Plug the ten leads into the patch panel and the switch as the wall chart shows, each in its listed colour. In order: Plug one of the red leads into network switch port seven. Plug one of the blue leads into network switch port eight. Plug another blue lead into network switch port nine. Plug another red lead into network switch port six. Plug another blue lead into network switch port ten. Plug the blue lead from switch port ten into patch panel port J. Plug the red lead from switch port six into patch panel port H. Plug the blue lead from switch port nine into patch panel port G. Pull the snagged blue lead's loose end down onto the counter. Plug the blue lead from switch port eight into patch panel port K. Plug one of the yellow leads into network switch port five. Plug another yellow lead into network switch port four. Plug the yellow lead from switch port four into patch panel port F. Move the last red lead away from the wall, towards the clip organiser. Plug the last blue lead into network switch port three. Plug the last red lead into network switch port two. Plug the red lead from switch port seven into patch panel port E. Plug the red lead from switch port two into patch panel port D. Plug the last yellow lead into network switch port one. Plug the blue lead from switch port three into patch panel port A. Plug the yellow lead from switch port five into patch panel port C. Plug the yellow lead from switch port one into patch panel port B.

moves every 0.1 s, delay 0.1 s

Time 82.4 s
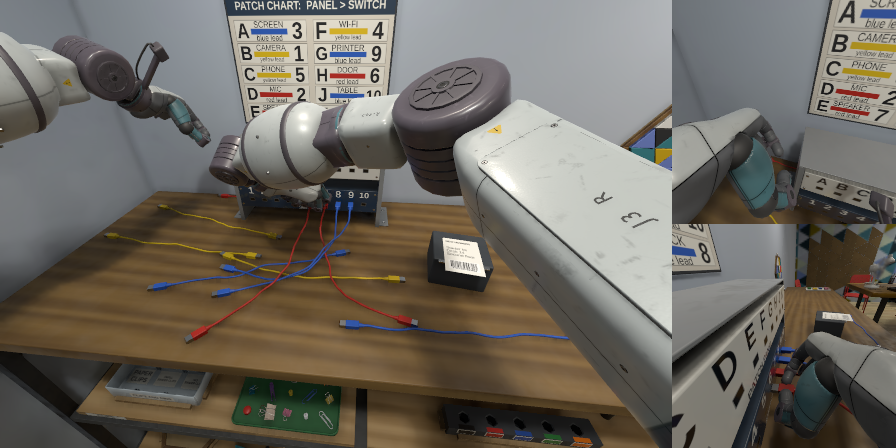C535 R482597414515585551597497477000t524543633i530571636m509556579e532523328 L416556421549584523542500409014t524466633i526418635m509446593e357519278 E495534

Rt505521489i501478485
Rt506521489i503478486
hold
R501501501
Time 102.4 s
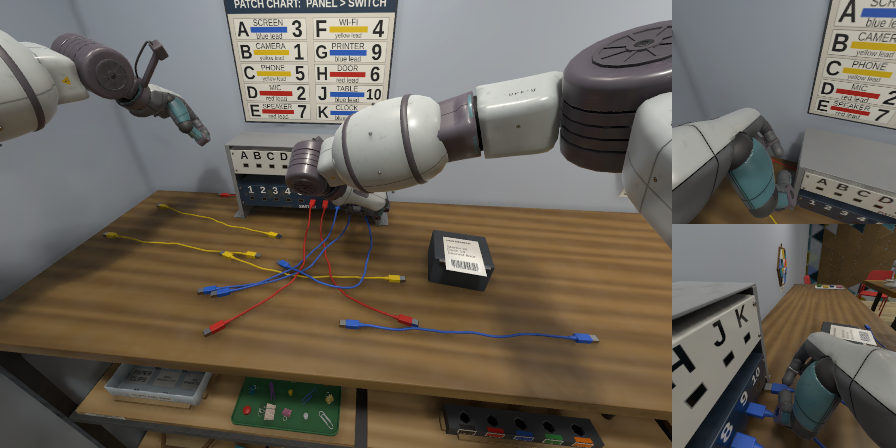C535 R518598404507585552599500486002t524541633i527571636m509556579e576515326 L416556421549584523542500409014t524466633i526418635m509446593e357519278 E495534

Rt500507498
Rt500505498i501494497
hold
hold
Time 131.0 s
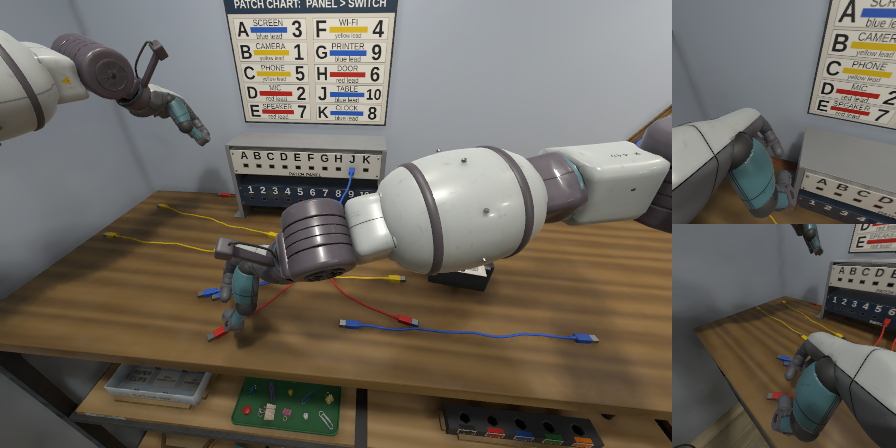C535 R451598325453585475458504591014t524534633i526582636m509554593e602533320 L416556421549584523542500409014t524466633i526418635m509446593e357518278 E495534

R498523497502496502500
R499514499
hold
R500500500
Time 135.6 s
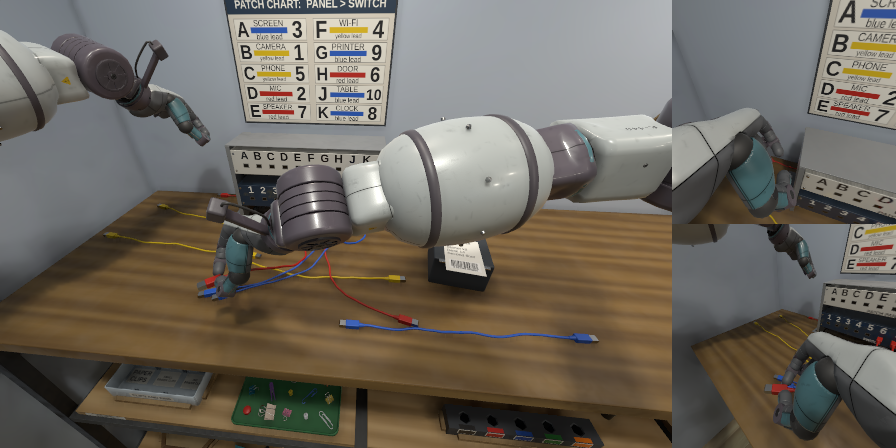C535 R450585332449584482466500594002t525540633i527571636m509556579e602526320 L416556421549584523542500409014t524466633i526418635m509446593e357518278 E495534

R516493518500520499500t501508497i502492496
R516494517500520499500t501509496i502491495e498495500
R515493516500520499500e495493501
R516493516501520499500t500510496i501490495e496491501
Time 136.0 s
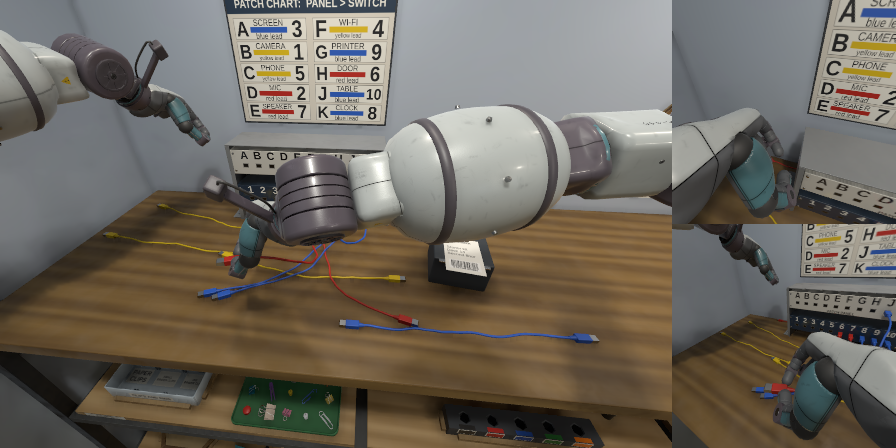C535 R457581340445584496493501600002t525541633i528571635m509556578e603525319 L416556421549584523542500409014t524466633i526418635m509446593e357518278 E495534

R515493517501519499500
R515493517500520499500
R515494517500520499500
R515493517500520499500
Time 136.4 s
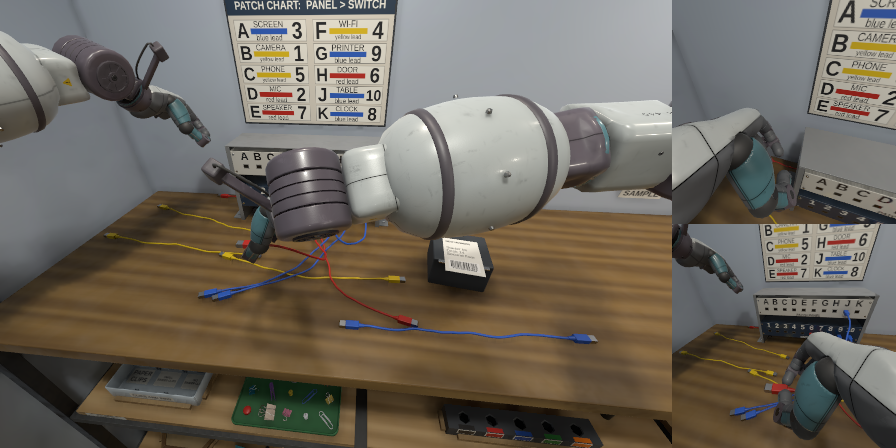C535 R463579347446584511521501598002t525541633i527571636m509556578e601523320 L416556421549584523542500409014t524466633i526418635m509446593e357518278 E495534

R515493517500520499500
R514493517500520499500e484490504
R514494517500520499500
R514494517500520499500
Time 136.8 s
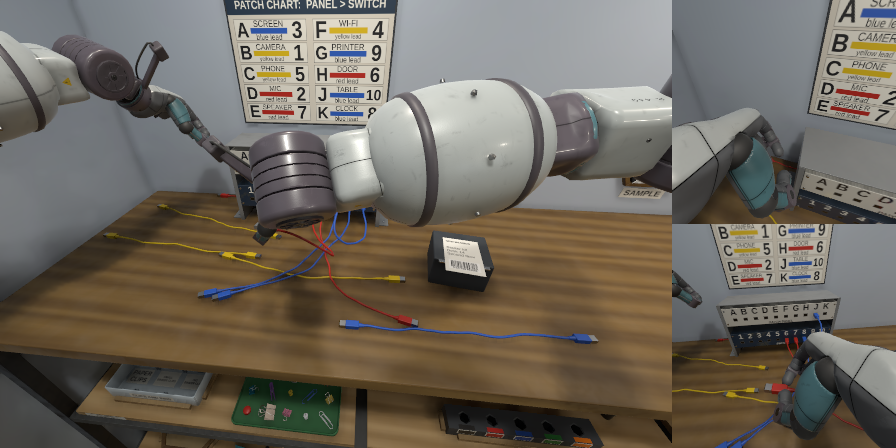C535 R469575355451584525546501589002t525541633i527571636m509556578e597520321 L416556421549584523542500409014t524466633i526418635m509446593e357518278 E495534

R515493518500520498500
R514493518500520498500
R514493518500521499500
R514494517500521499500e483492504
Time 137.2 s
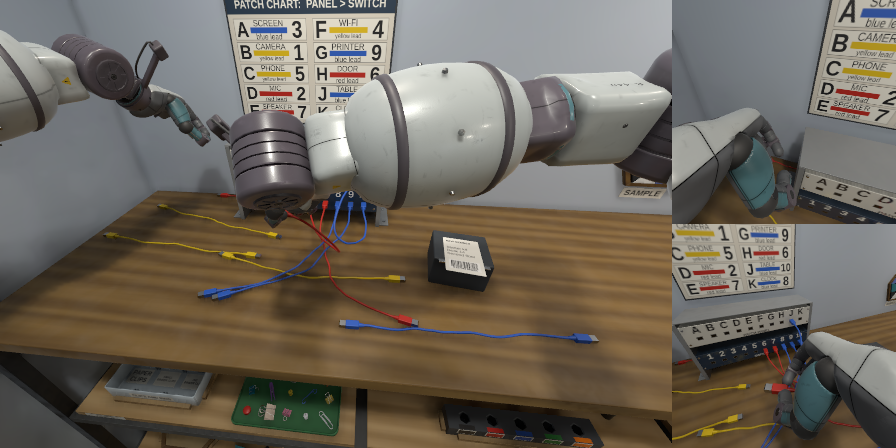C535 R477572363462584538572501570002t525541633i527571636m509556579e590517323 L416556421549584523542500409014t524466633i526418635m509446593e357518278 E495534

R514494518500520499500e481485502
R513493518500520499500e480477500
R514492518500520499500e479472498
R514493517500520499500e480472497
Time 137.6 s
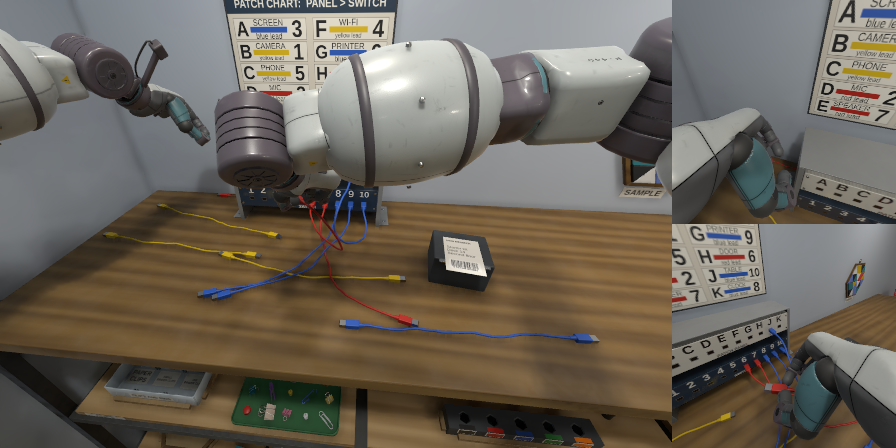C535 R483569370474585547588501547002t525541633i527571636m509556579e584509322 L416556421549584523542500409014t524466633i526418635m509446593e357518278 E495534

R514493518500520499500e479472496
R514493519500520499500e478474496
R514492519500520499500e478474495
R514492518500520499500e477476495
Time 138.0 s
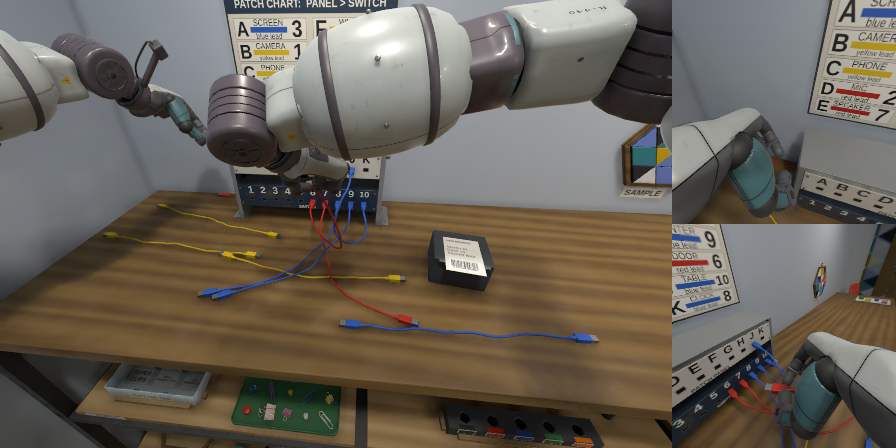C535 R489566377486585552597501524002t525541633i527571636m509556579e578501321 L416556421549584523542500409014t524466633i526418635m509446593e357518278 E495534

R513492518499520499500e477479495
R514491519499520500500e477483496
R514492519500520500500e480491499
R514495519500519500500e482499502
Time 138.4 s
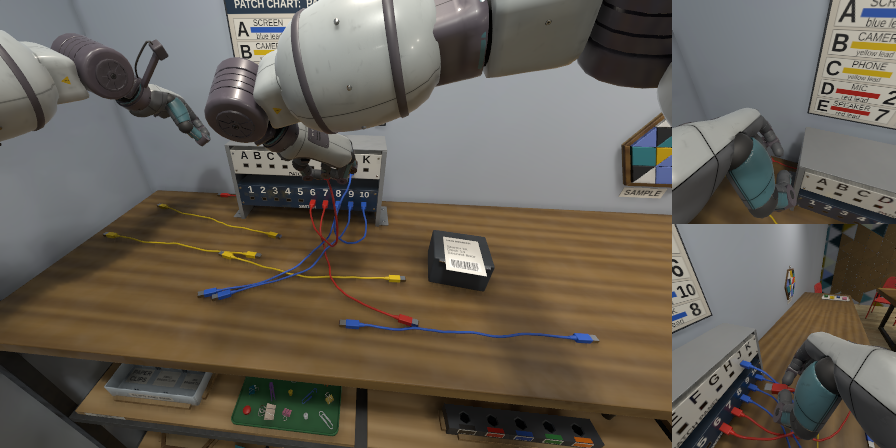C535 R495563385501585553600501496002t525541633i527571636m509556579e569493319 L416556421549584523542500409014t524466633i526418635m509446593e357518278 E495534

R513507521500517499500e479500502
R511518525500514499500e477505504
R508523531500508500500e481512507
R505523534500503500500
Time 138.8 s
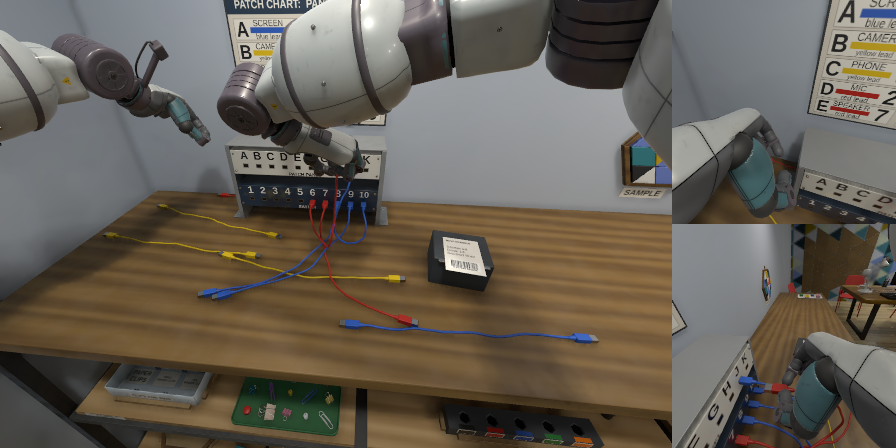C535 R500567394513585551597501474002t525541633i527571636m509556579e560493320 L416556421549584523542500409014t524466633i526418635m509446593e357518278 E495534

R504517531
R503510524
R502503513
hold
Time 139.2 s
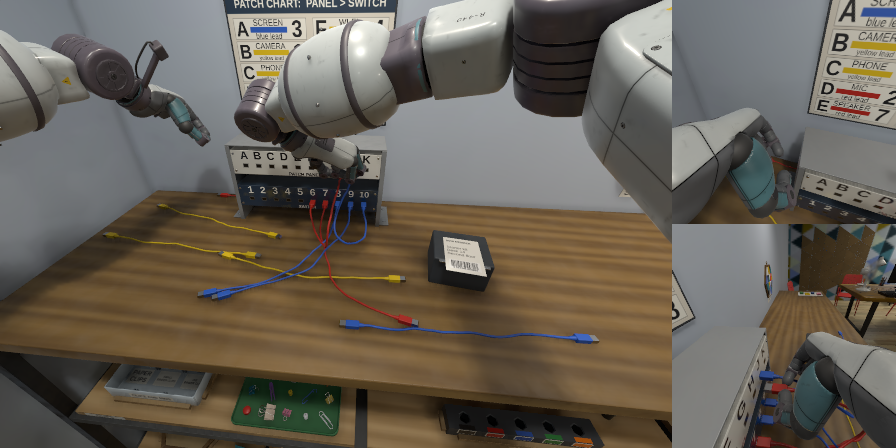C535 R502573405514586550596500473002t525541633i527571636m509556579e555499323 L416556421549584523542500409014t524466633i526418635m509446593e357518277 E495534

hold
R500501500501500500500t500507497i501492496
Rt500505499i501494498
hold
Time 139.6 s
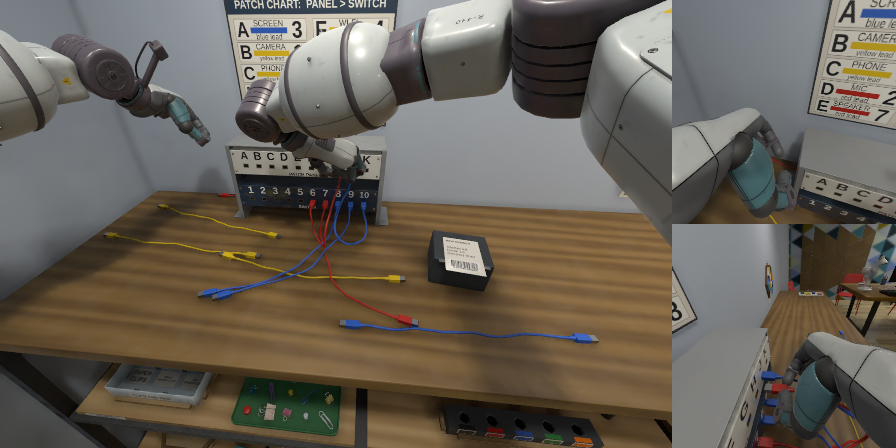C535 R502573406514585551596501473002t525541633i527571636m509556579e555500324 L416556421549584523542500409014t524466633i526418635m509446593e357518278 E495534

hold
Ri501494497
hold
R497500502500499500500
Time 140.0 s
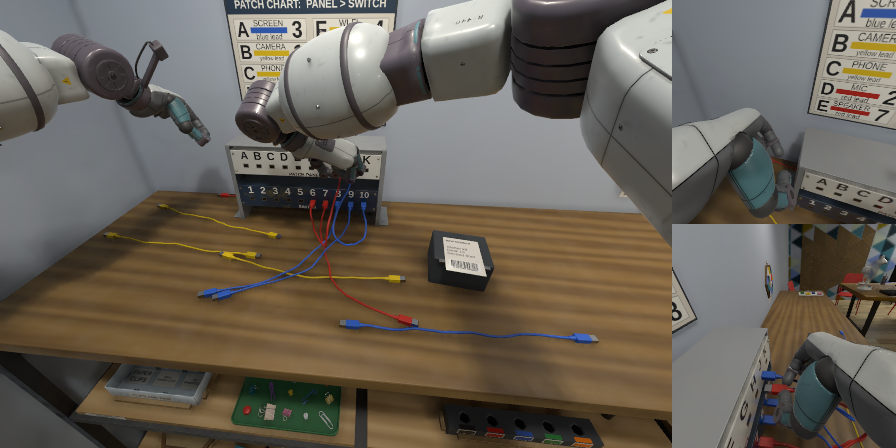C535 R502573406514585551596501473002t524541634i527570636m509556579e555500324 L416556421549584523542500409014t524466633i526418635m509446593e357518278 E495534

R493499505499498499500
R491498506
hold
hold
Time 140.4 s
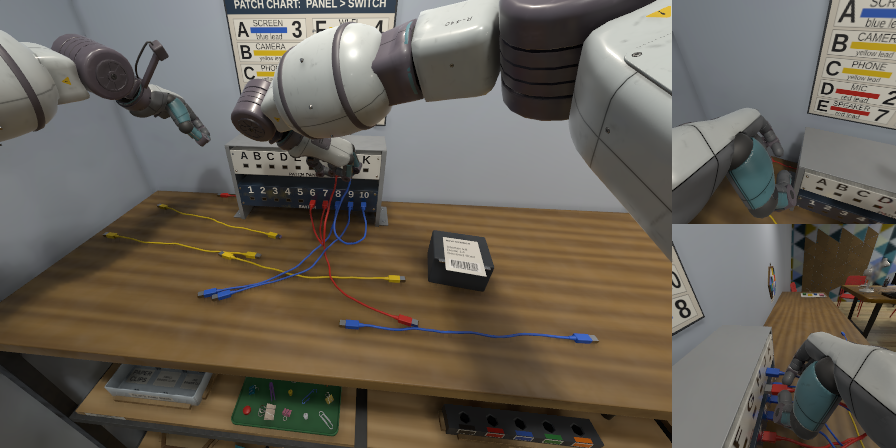C535 R500572408514585550597499474002t524541634i527570636m509556579e553500324 L416556421549584523542500409014t524466633i526418635m509446593e357518278 E495534

hold
R501500500
hold
hold
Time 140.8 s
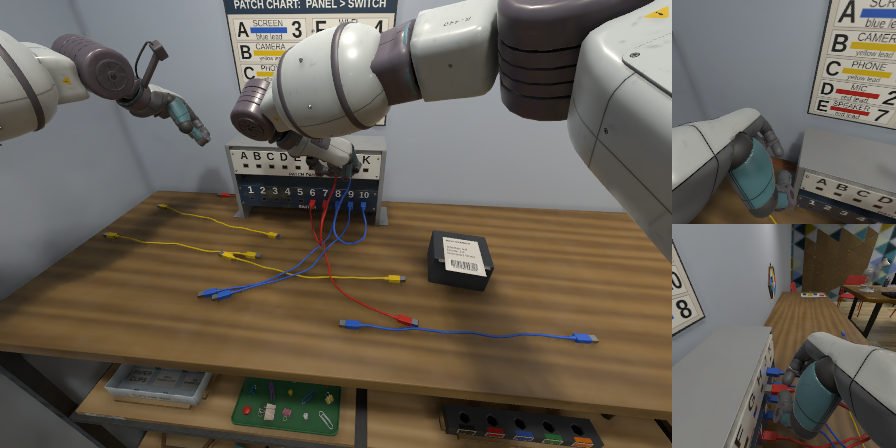C535 R500572408514585551597500474002t524541634i527570636m509556579e552500324 L416556421549584523542500409014t524466633i526418635m509446593e357518278 E495534

R500500502
R501500504500501500500t501508497i502492496m500499501
R502500506t501511495i502489494
R501501506
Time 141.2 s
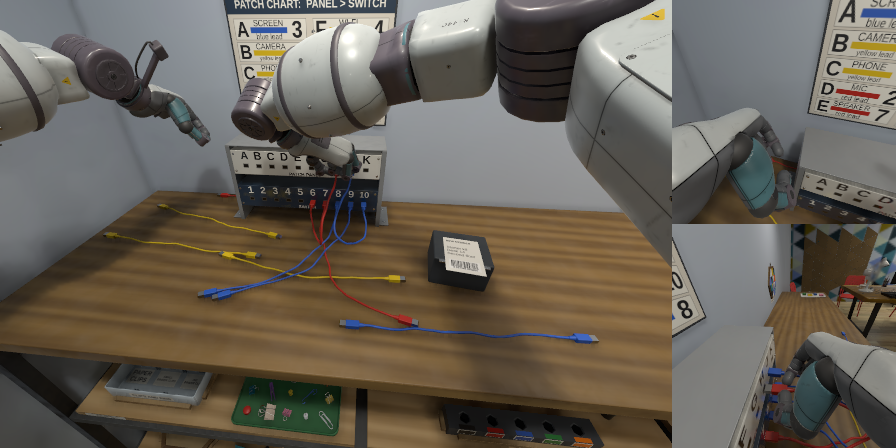C535 R500572409514585550596500474002t525541633i527570636m509556579e552501324 L416556421549584523542500409014t524466633i526418635m509446593e357518278 E495534

R501500505
Rt501512495i502488493m500501499
Rt502514494i503486492
R500501501t502517492i503484490
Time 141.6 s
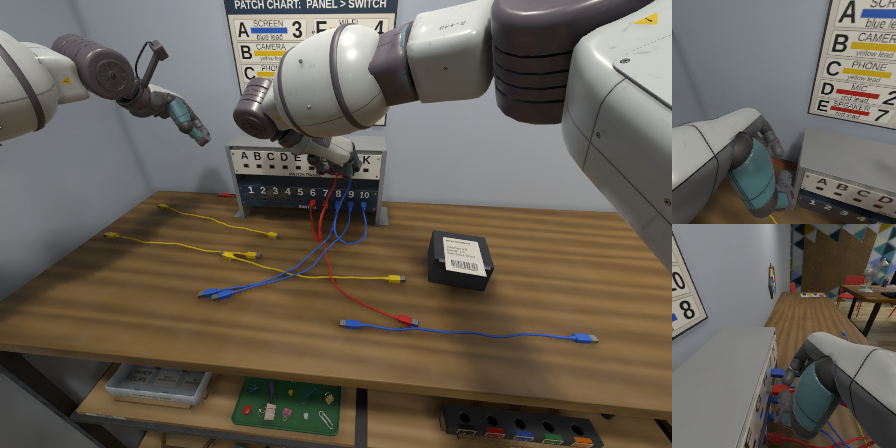C535 R500572410514585550596499474002t524541633i527570636m509556579e551501324 L416556421549584523542500409014t524466633i526418635m509446593e357518278 E495534

Rt503519491i504482489
Rt503520490i502480488
Rt503522488i500479486
Rt504521489i503480487
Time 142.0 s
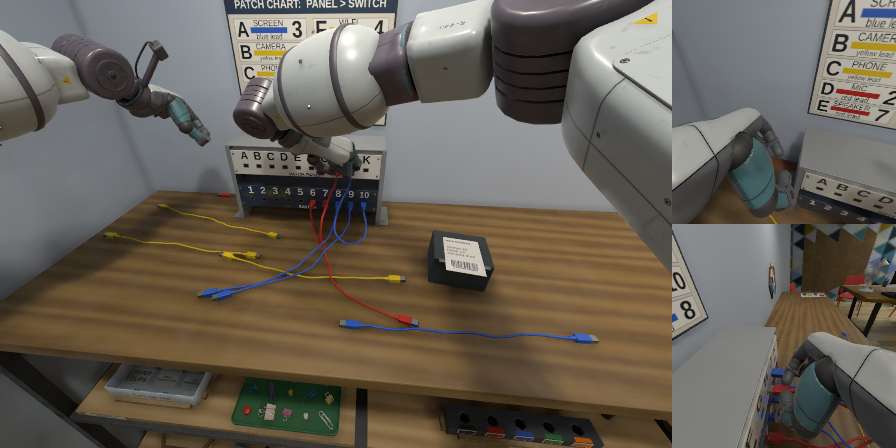C535 R500572410514585551596499474001t522542633i528570636m509556578e551501324 L416556421549584523542500409014t524466633i526418635m509446593e357518278 E495534

Rt504518491i503482489
Rt504514493i502485491m500500499
Rt504512494i502488493
R500501501
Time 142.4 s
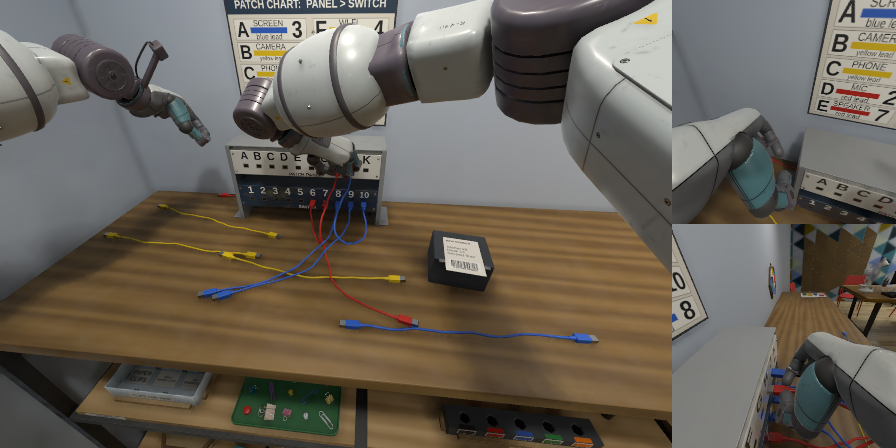C535 R500572410514585551596500474001t522541634i527570636m509556578e551501324 L416556421549584523542500409014t524466633i526418635m509446593e357518278 E495534

R501502504501501499500i502487493
R501502507t503515493i502485491m500500501
R501502509t504518492i503483490
R501502510t504520490i504481488
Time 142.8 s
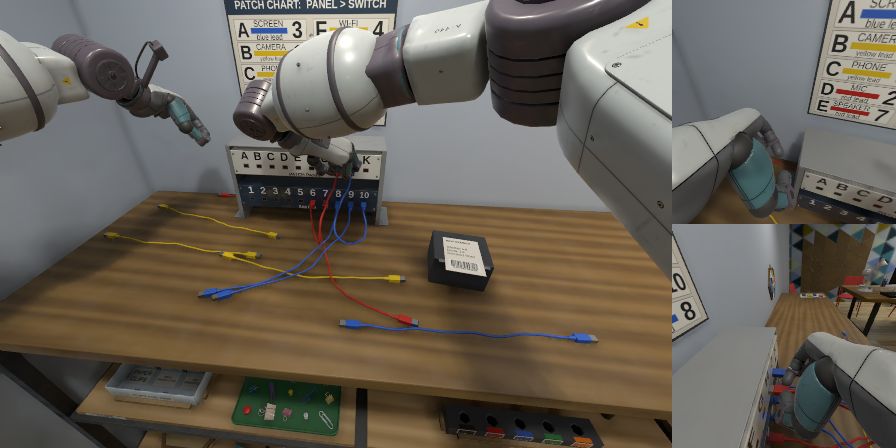C535 R500572411515584551596499473002t522541633i527570636m509556578e550502325 L416556421549584523542500409014t524466633i526418635m509446593e357518278 E495534

R501503510t505522489i505479487
R502503510t505523488i505478486
R502504509
hold
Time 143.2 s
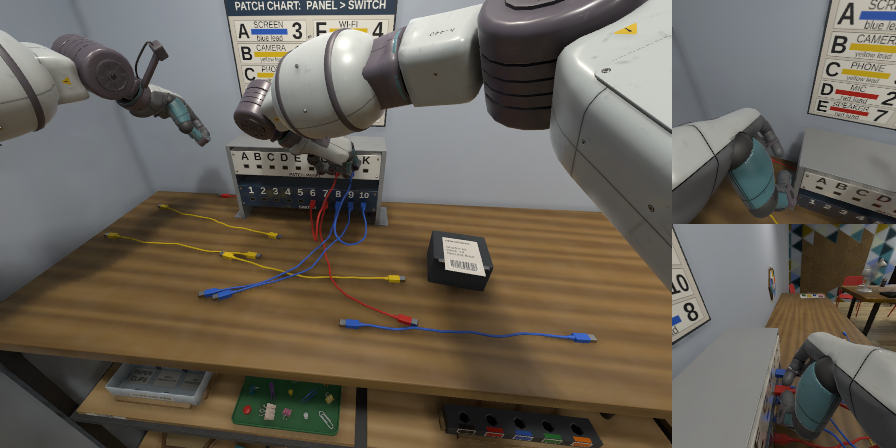C534 R500572413516584551596499472001t520542633i527570636m509556579e549503325 L416555421549584523542500409014t524466633i526418635m509446593e357518278 E495534

hold
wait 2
R502504509499499500500
R502504511498500500500
hold
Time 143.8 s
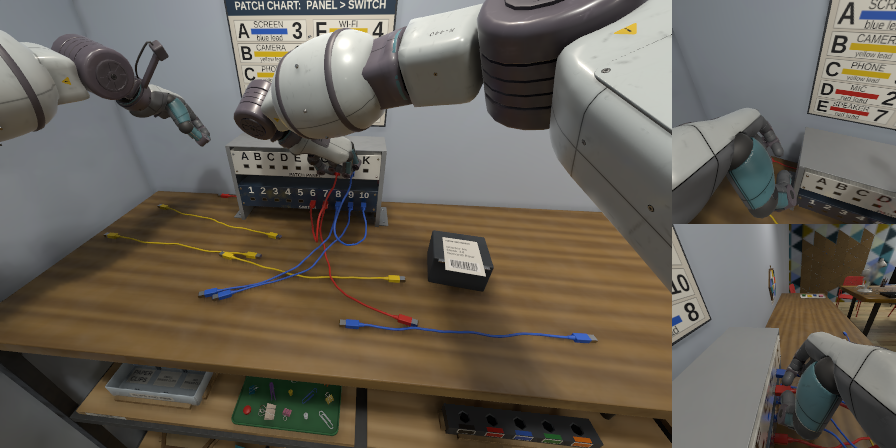C534 R500572413516585551596498473001t520542633i527570637m509556579e549503325 L416555421549584523542500409014t524466633i526418635m509446593e357518278 E495534

hold
R501504507
hold
hold
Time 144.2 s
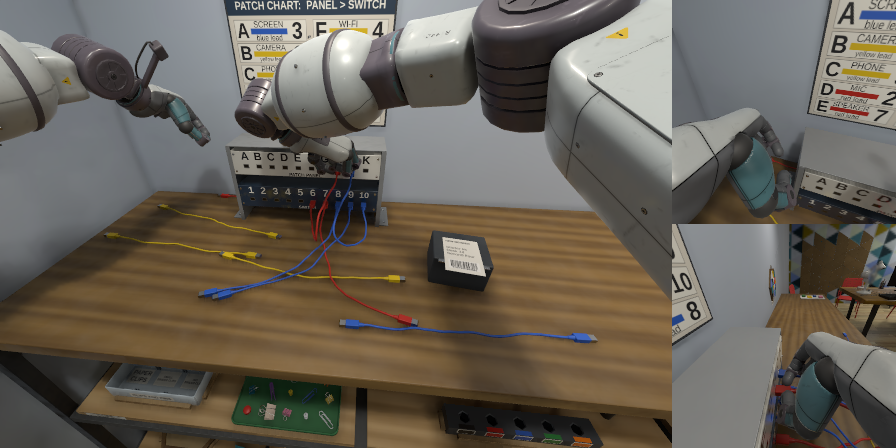C534 R500572414516585550596498472001t520542633i527570637m509556579e548503326 L416555421549584523542500409014t524466633i526418635m509446593e357518278 E495534

R501502503t506517492i504483490
R501500500t502506498i501494497
R500499500t500499500i500501500
R500499499
R499500494501500501500t500499500i500501500
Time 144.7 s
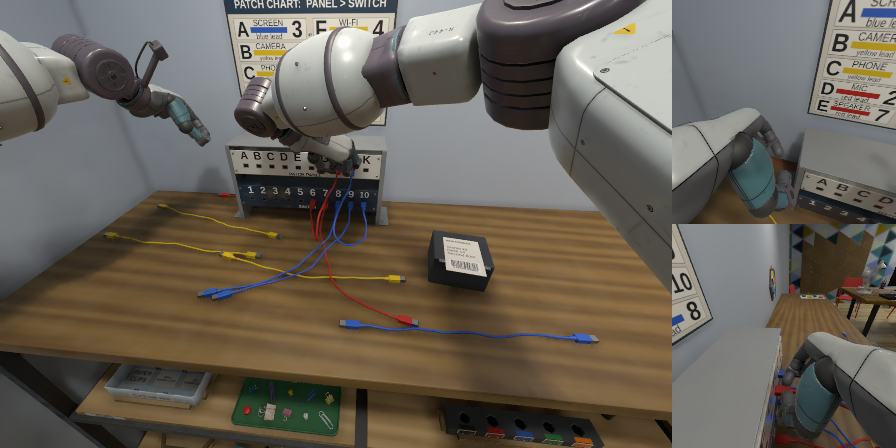C535 R500572413516585550596498473001t519542633i527570637m509556579e549503324 L416556421549584523542500409014t524466633i526418635m509446593e357518278 E495534

R499502489t500499500i500501500
R498503485502500502500t500497500i499503500
R498503485t501494500i499508499m500499504
R498501490501500501500t503496500i499507499m500498509
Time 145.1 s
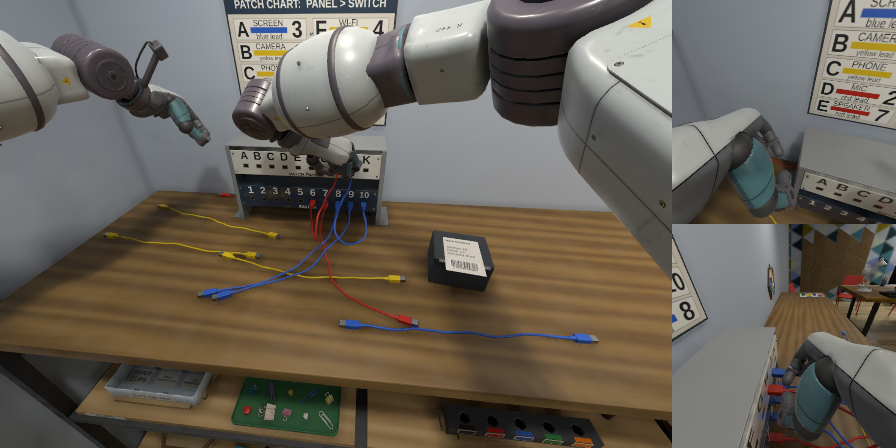C535 R500573409514584552596501473005t519539633i527573637m509556579e552501324 L416556421549584523542500409014t524466633i526418635m509446593e357518278 E495534

Rt504499500m500498509
Rt503502500i500500499m500499509
hold
Rt501499500i500502500m500501504
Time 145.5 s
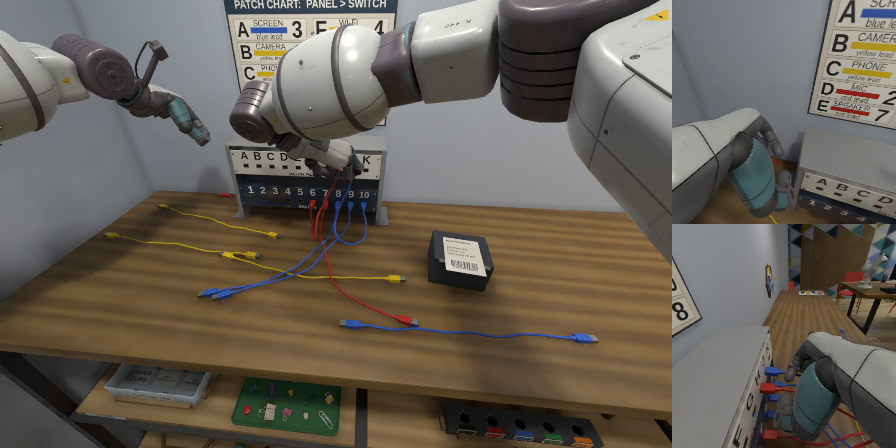C535 R499573407514584552596501473009t523537633i526579636m509554589e553501324 L416556421549584523542500409014t524466633i526418635m509446593e357518278 E495534

R500499499t501497500i500504500
R500499498
R500499498t500498500
R500499498
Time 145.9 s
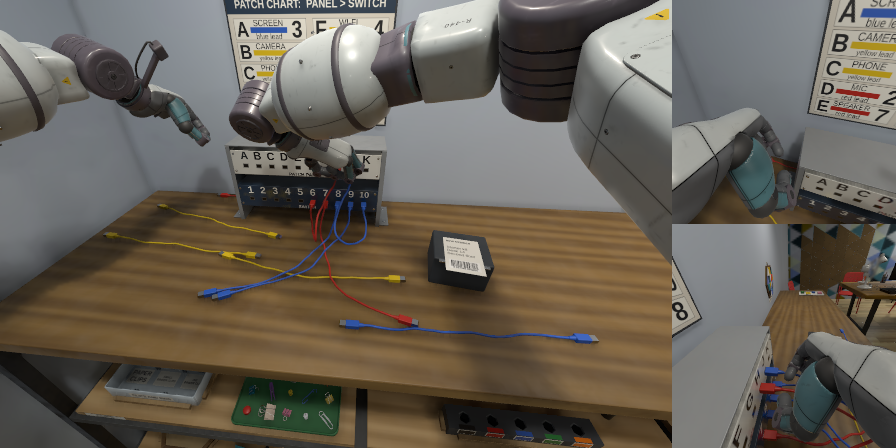C535 R499572407514584552596501473013t524535633i526582635m509555592e553501324 L416556421549584523542500409014t524466633i526418635m509446593e357518278 E495534

R499495494
R499489487
R496481477500498500500
R493475469500496500500e510475489
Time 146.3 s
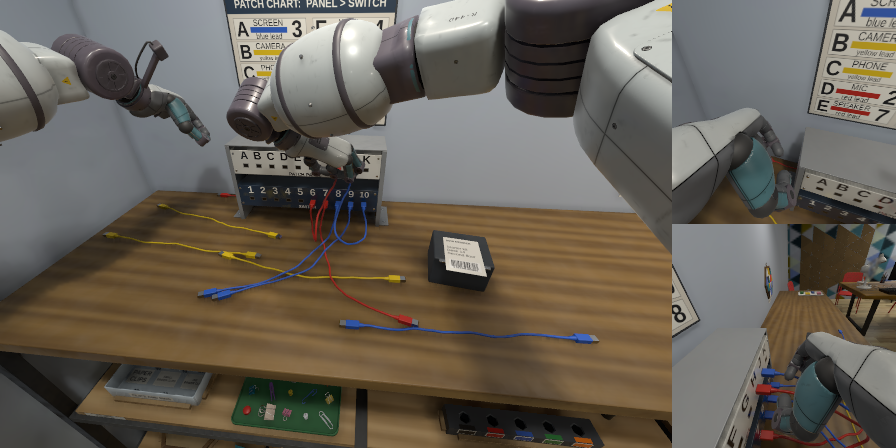C535 R499570404514584552596501473014t524535633i526582635m509555592e554499323 L416556421549584523542500409014t524466633i526418635m509446593e357518277 E495534

R486478466500490500500
R480484467499484500500
R476492471499480500500
R477495475499480500500
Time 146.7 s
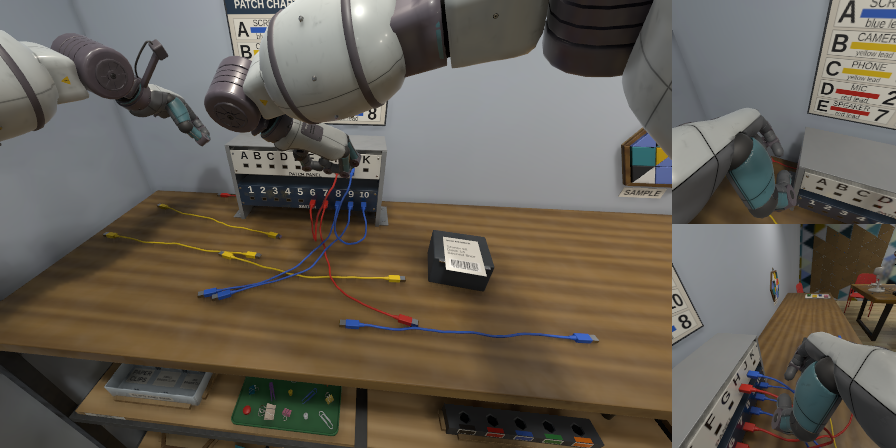C535 R494562391507584554599501486014t524535633i526582635m509555592e559489319 L416556421549584523542500409014t524466633i526418635m509446593e357518278 E495534

R477497477499480500500
R477498477500480500500
R477498477500480500500
R477498477499480500500
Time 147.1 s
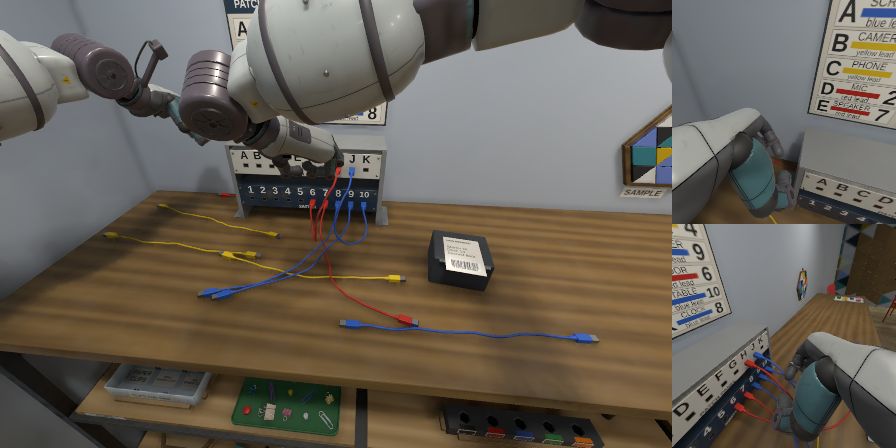C535 R482560380490584554598500518014t524535633i526582635m509555593e563484316 L416556421549584523542500409014t524466633i526418635m509446593e357518278 E495534

R477499477499480500500
R477501477500479501500
R477501477500479501500e514507502
R477500478500480501500e515512505
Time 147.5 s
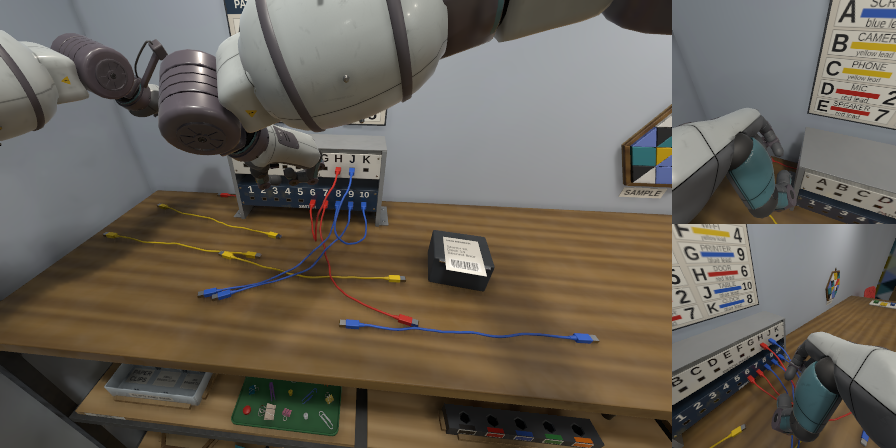C535 R473560372477584549591500542014t524535633i526582635m509555593e566482315 L416556421549584523542500409014t524466633i526418635m509446593e357518278 E495534

R478502479499480500500e514517507
R479505480499480500500e516522509
R481510482500479501500e516522508
R483514484500480501500e516518506
